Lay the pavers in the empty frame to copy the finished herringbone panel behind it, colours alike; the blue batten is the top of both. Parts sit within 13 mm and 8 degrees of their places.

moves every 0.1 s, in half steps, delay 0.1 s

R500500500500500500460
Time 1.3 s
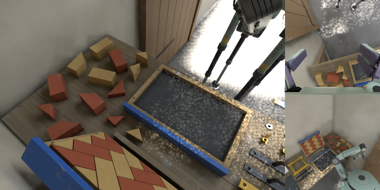C558 R550584443500600500556500417120e580567370

R502508500500506500460
R505522503500514500460
R513540505500532500500
R522554509500550500500
R532564514500570500460
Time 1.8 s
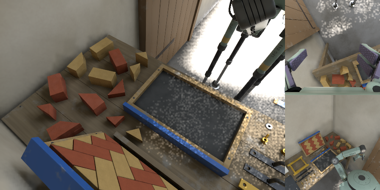C558 R552590443500600500541500409116e578570368

R537568517500586500460e458558494
R539568519500594500460e473544494
R542568520500596498460e483532494
R543566518500596498462e491524496
R541566518500596500500e490522498
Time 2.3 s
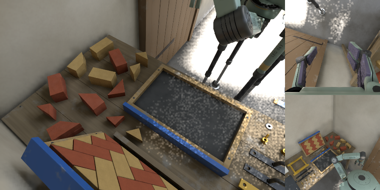C558 R564610449500600500451500413069e568585366

R537566517500588500500e484526500
R532564514500576500500e471540508
R522550509500556500500e469544511
R515536506500538498500
R507518504500518498500
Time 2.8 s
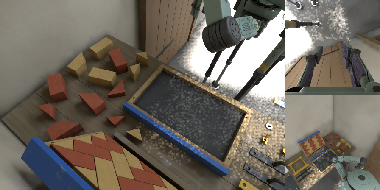C558 R571624452500600500410500455049e563593367

R504506501500506500500
hold
R500500500
hold
B502498502
B507494508
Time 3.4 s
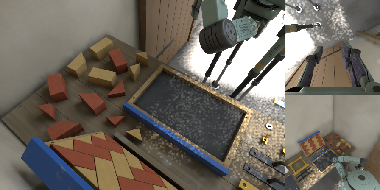C558 R571626452500600500408500460049e561595368

B513488515
B520482523
B527477530
B533472537
B537468541
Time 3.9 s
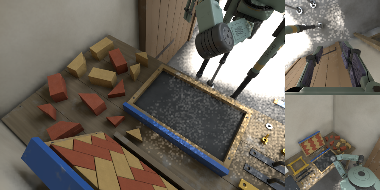C558 R559626446500600500412500453049e556595362

B541465545
B545463549
B547461553
B547461553
B546461552
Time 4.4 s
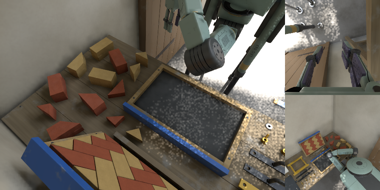C558 R529626425500600500423500436049e543595341

B545462550
B543464547
B541466545
B537469541
B531474535
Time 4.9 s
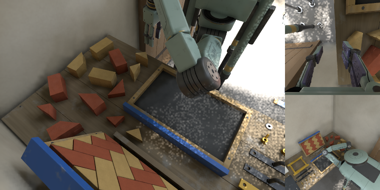C558 R507626402500600500436500424049e535595322

B525478529
B519483522
B512489514
B505496506
hold
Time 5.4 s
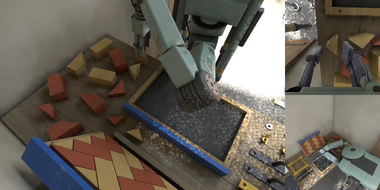C558 R499626391500600500441500419049e534595313

hold
hold
hold
E504505
E518526
E540557
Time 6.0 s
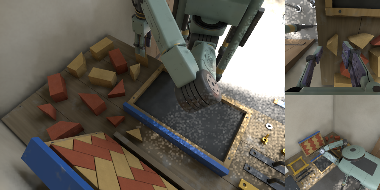C558 R500626392500600500441500419049e534595314

E563591
E579614
E583619
E575606
E555578
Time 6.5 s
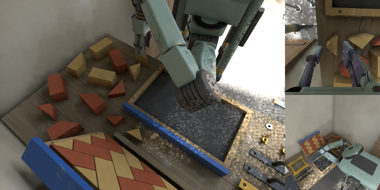C558 R500626392500600500441500419049e534595313

hold
hold
hold
hold
hold
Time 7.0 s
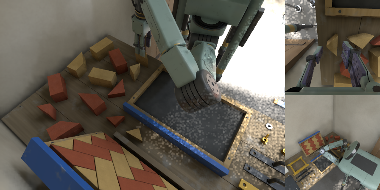C558 R500626392500600500441500419049e534595313

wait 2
R499510502
R497520505500502500500
R497528505
R497530505
R499526502
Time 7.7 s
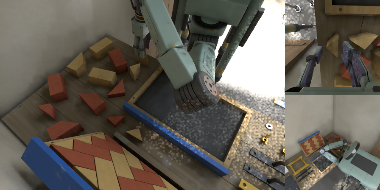C558 R499631392500600500440500420049e532598313

R500518500
hold
hold
hold
R500500500500500500477
hold
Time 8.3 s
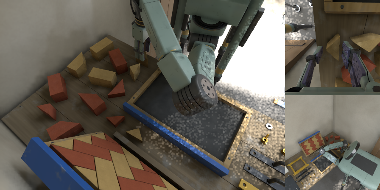C558 R499634393500600500440500420049e532599313

hold
hold
hold
hold
R500494500
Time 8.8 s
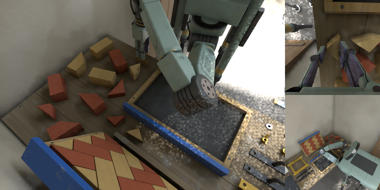C558 R499634393500600500440500420034e532599313

R500484500
R500470500
R502454499500496500500
R502454493500486500500
R506466486500472500500e535470498
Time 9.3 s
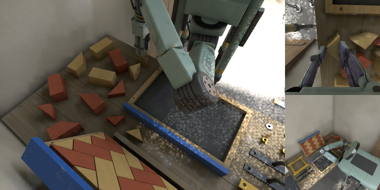C558 R500626393500600500442500418034e533594314

R513482473500452500500e560472492
R516494464500430500500e583472489
R520498456500416500500e600470492
R521500452499408498500e606470497
R522500449499404498500e610472504
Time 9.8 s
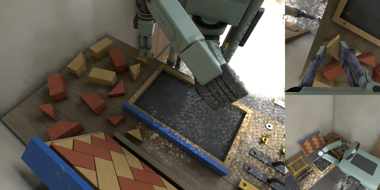C558 R503623383500600500497500400034e556587312

R522500449500402500500e611470514
R524500449500402500500e610470523
R522498449500404500500e601472530
R520500450500406500500
R522500449500404500500e575494525
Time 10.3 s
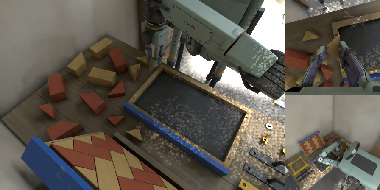C558 R509623371500600500571500429034e579581317

R523498451499404498500e568494525
R522498449499402498500e559502522
R524498449498402499500e556500525
R523500447498404501500e550508520
R522500449500402500500e550500527
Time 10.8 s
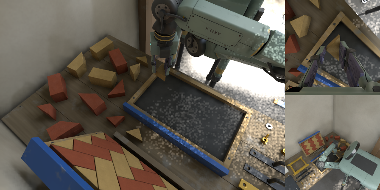C558 R516623356500600500598500521034e600580325

R522500449500402500500e547496532
R520500450499404498500e540496528
R522500449499404498500e533506519
R523500451500404500500e532500524
R522498449498402501500e532502522
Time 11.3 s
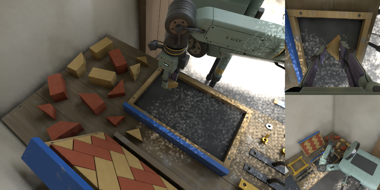C558 R521623344500600501551499586034e609580330

R522498449498404499500e528496523
R522500449500404500500e522504516
R522500449500404500500e521496521
R523500451500404500500e517500516
R523500451499404498500e514504510
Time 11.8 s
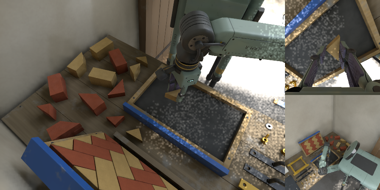C558 R528623328500600500455499589034e617581337

R522500449499406498500e511502509
R522498449500402500500e510496514
R522498449498402501500e510498512
R523500451499404498500e507506502
R522500449500402500500e506502505
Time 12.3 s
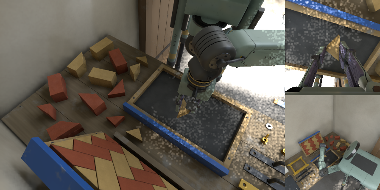C558 R533623316500600500404500529034e619581339

R522502449500404500500e504508499
R522502449500404500500e504498505
R519510454500412500500e502502501
R517518461498424499500e503510497
R513520469498442499500e503508497
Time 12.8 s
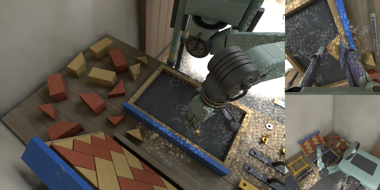C558 R540624302500600500421500438034e620583339

R507516481500464500500
R504508493500480500500
R501504498
R500500500500498500500
R500500500
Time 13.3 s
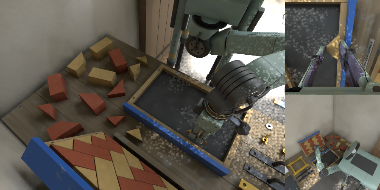C558 R542627298500600500440500420034e621582339

hold
R502504499
R501510498
R501518498
R500522500
R500526500
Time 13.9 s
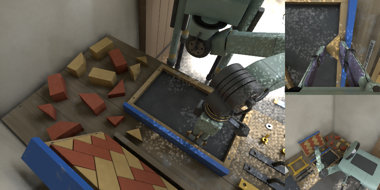C558 R542630298500600500439500420034e621584339

R500528500
R500524500
R500516500
R499510498
hold
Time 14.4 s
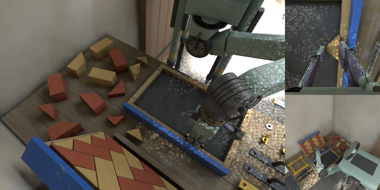C558 R542636298500600500439500420034e622586338

hold
R500500500
hold
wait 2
R500500500500500500510
R500500500500500500509
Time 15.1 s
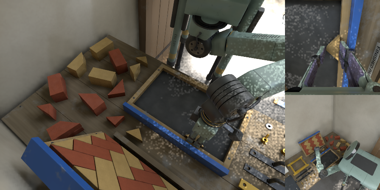C558 R542637297500600500439500420034e622586338

hold
hold
R500494500
R500484500
R494468500
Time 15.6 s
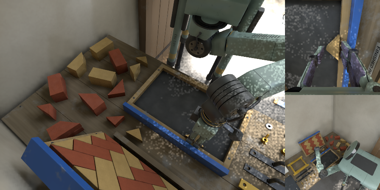C558 R542636297500600500439500420043e622585338

R484454503500498500500
R462454505e470488478
R438466509500496500500e455506455
R413484510502494499500e438500448
R395496511500494500500e419486447
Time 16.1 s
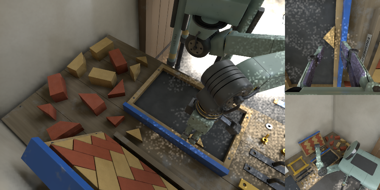C558 R532626299500600500441500419043e611583331

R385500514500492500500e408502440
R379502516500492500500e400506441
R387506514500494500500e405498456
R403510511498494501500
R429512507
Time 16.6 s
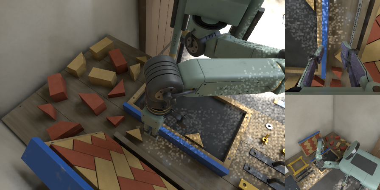C558 R501627302501600500447501416043e586582318

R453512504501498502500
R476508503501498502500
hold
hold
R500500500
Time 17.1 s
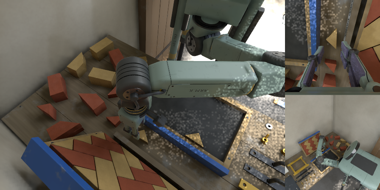C558 R493629303501600500448500414043e581581317

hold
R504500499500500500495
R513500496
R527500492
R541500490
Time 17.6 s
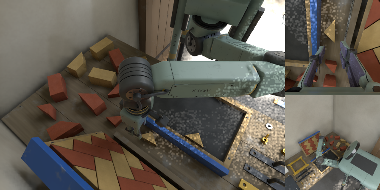C558 R495629302500600500448500414039e583582317

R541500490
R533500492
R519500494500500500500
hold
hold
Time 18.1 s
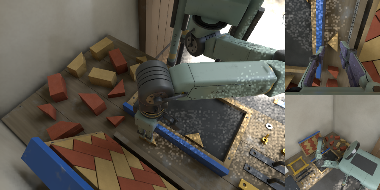C558 R503629300500600500448500414038e590582319

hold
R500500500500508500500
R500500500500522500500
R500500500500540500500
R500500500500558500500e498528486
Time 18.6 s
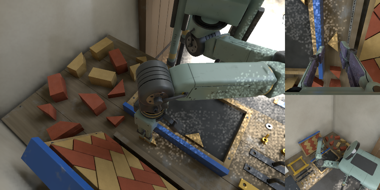C558 R502629301500600500435500424038e590584318

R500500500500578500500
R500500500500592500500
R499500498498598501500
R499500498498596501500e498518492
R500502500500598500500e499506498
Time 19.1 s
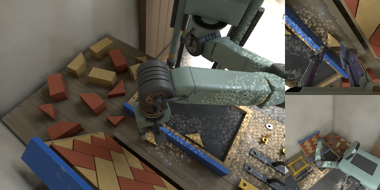C558 R502629300500600500400500496038e589592314

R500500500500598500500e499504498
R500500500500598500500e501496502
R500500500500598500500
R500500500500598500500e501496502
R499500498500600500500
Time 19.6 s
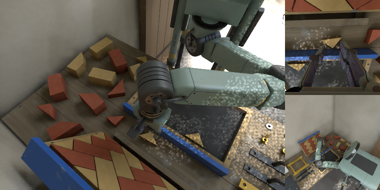C558 R502629300500600500436500577038e588592314

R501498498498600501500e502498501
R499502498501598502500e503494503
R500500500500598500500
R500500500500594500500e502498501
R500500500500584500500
